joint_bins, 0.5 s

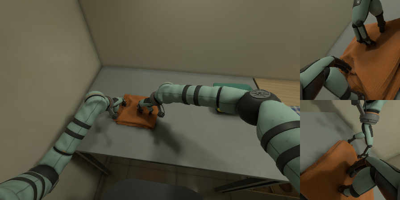R joints 80 18 -92 66 105 -35 -12, 492 94 20, 2 0 -100, 21 98 0, 32, tips 13 17 105, 18 61 106, 3 61 106. L joints 17 26 -11 104 49 -84 30, 489 228 16, 1 0 -100, -96 28 -1, 62, tips 12 -2 104, 18 -77 105, 3 -76 105. Torso joints 274. Base. Head 8 46. Camera 119 12 596, 62 10 -78, 14 -99 -1

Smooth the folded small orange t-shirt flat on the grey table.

128 128 128 128 128 128 128 102 128 128 128 128 129 128 128 128 127 125 128 129 132 126 126 132 238 128 133 128 128 125 128 128 124 128 128 128 128 128 128 128
